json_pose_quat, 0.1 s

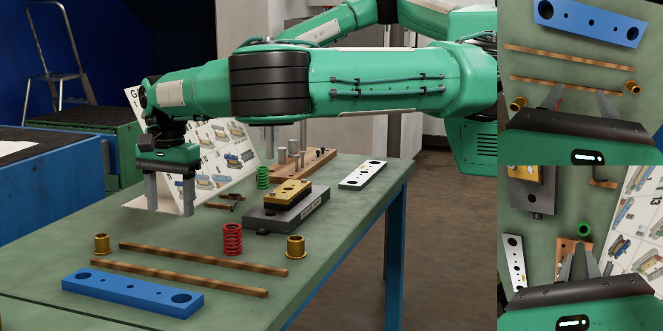R 646 -195 134, 0 0 -100, 94 33 0, 23. L 595 371 122, 1 0 -100, 100 0 1, 68. Base. Camera -46 1349 513, 42 -87 -26, -90 -43 -3
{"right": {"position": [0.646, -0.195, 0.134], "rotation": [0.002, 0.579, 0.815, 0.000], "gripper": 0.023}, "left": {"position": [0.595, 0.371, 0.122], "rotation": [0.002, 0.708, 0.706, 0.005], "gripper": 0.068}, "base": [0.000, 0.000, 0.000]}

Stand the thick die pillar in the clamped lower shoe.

{"right": {"position": [0.628, -0.152, 0.154], "rotation": [0.001, 0.554, 0.833, -0.001], "gripper": 0.000}, "left": {"position": [0.596, 0.371, 0.121]}}
